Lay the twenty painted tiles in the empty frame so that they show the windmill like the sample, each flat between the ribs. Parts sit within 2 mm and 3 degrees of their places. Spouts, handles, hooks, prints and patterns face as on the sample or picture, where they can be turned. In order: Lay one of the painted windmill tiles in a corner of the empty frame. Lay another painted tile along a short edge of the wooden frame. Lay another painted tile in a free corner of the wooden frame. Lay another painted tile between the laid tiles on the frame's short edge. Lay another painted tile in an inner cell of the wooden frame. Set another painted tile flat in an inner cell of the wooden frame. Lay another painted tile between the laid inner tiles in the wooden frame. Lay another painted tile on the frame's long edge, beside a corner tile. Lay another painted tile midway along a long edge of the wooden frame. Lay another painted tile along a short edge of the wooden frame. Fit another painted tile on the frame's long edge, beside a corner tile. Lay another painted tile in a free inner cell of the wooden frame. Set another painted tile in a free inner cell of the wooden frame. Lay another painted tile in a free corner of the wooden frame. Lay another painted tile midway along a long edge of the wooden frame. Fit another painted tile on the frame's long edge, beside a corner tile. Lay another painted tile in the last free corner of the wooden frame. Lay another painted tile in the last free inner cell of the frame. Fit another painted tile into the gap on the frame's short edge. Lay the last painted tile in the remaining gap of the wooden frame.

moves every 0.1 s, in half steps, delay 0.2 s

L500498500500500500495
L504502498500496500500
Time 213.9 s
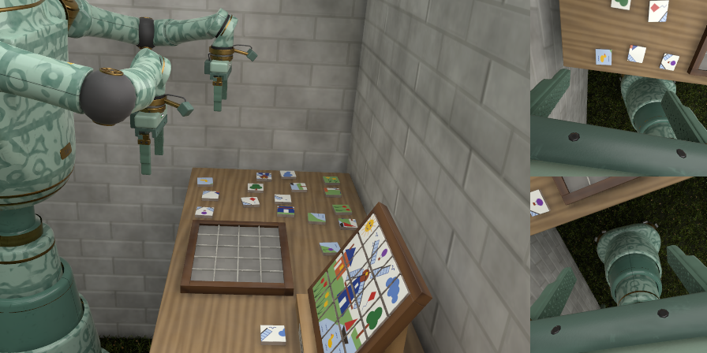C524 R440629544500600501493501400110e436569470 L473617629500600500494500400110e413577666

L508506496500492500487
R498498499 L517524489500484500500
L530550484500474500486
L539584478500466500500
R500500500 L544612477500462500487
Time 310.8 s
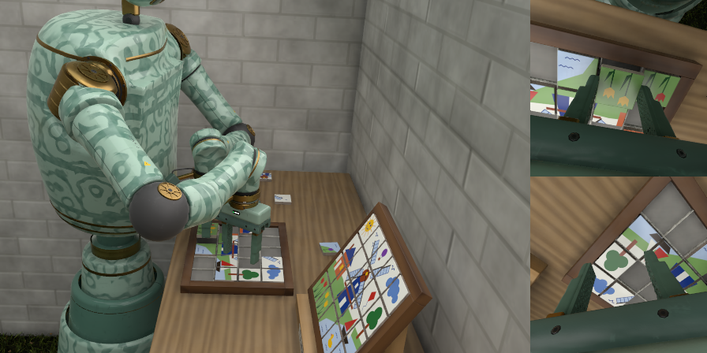C524 R494665504500600500416500554060e462605438 L472674545500600500497500600047e487637614

hold
hold
hold
L501500503
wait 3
R502498501500504500500 L498504499
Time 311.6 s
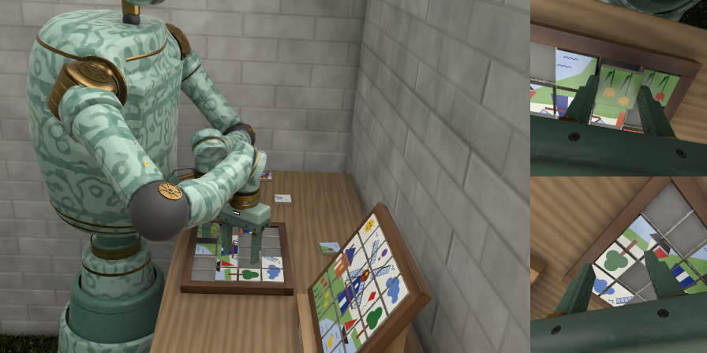C524 R494665504500600500416500554060e462605438 L472674546500600500498500600047e487637614

R509496504500508500500 L498510499
R521494512500516500500 L498514499
R532492517500524500500 L500514500500498500500
R544490524500534500500 L500512500
R549492531500540500500 L498508499
R550494536501542498500e538504540
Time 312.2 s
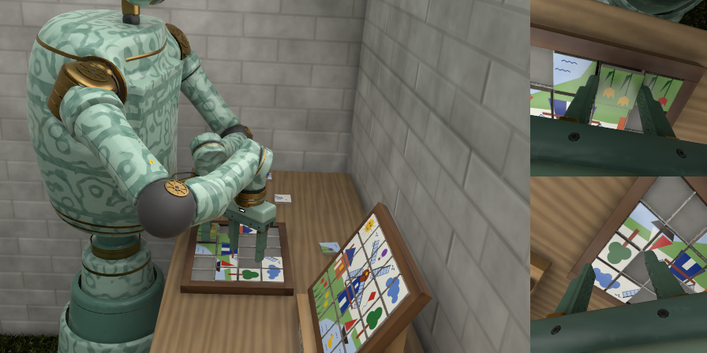C524 R498664506500600500422500563060e465604441 L472677545500600500497500600047e485639614

R548498537501544498500 L498502499
R545500540498546499500 L500500500
R543502543498546499500 L500500500500500500513
R538504547501546498500
R534506547501546498500 L499498502
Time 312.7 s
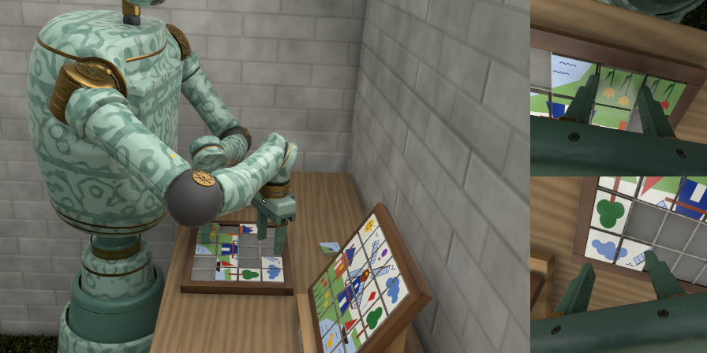C524 R511663515499600500452500588060e476604451 L472678545500600500497499600047e484639614

R530506549501546498500 L499494502
R528508552498544499500 L499490502
R524508554498544499500 L498482506
R520510557501546498500 L500476514
R516510559501546498500 L503464528e526476519
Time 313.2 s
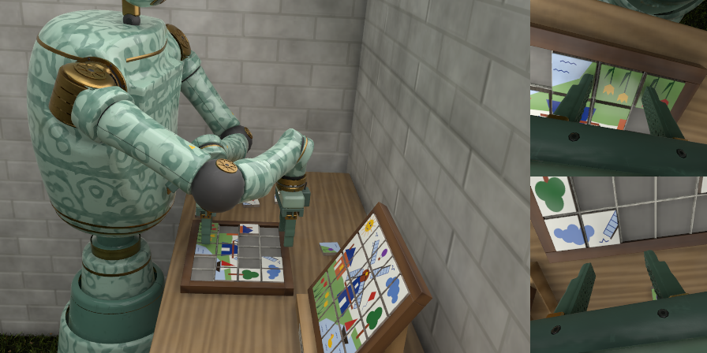C524 R521665529499600500496500600060e485604468 L472677546500600500497500600060e486638614

R513512559500544500500 L503452543e535466531
R509512562500542500500 L506442559e543454543
R504514558501542498500 L508442568e542450552
R501514553499536497500 L508458568e525462560
R499512545499530497500 L504478563
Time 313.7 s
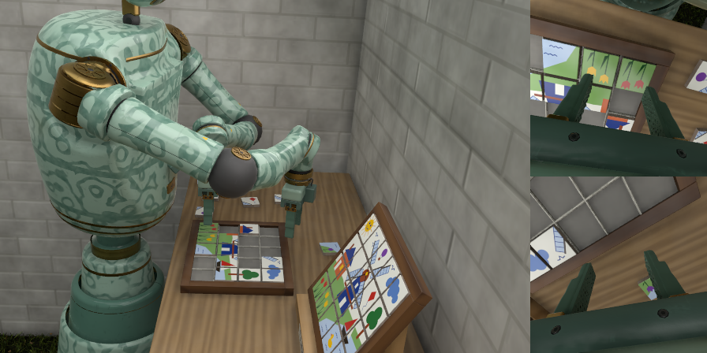C524 R524669545499600500536500593060e489605483 L473665556500600500497500600060e495629624

R499508531500520500500 L502494547502502501500
R499506516500510500500 L502500526
L501502510
hold
R500498500
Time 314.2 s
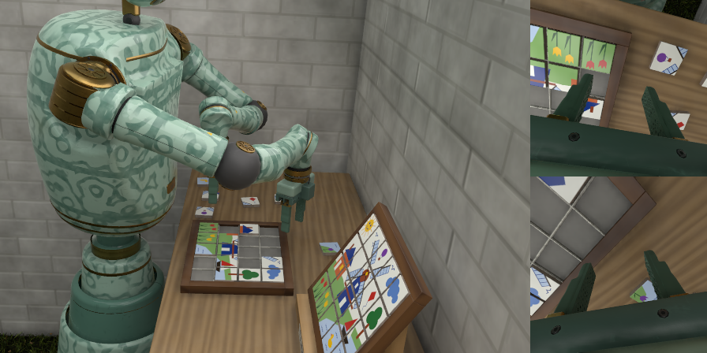C524 R524671553500600500554501584060e490606489 L474661568500600500498500600060e495626634

hold
B500500501
B500499506
B499496516
B499493529
B498490541
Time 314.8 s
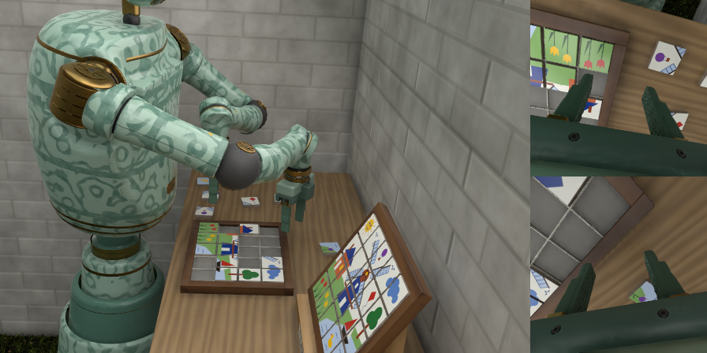C524 R524671554500600500553500585060e491606491 L474661568500600500496500600060e493626635

B498488551
B498486561
B498484569
B498482574
B498481578
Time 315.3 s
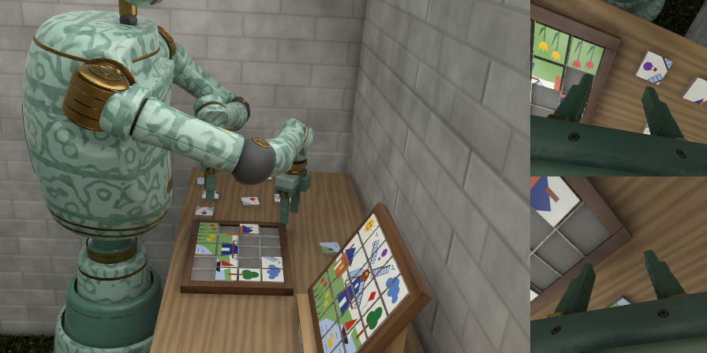C524 R521671568500600500537500593060e501606501 L470661574500600500479500598060e475626643

B498481580
B498481580
B498482578
B498483575
B498484569
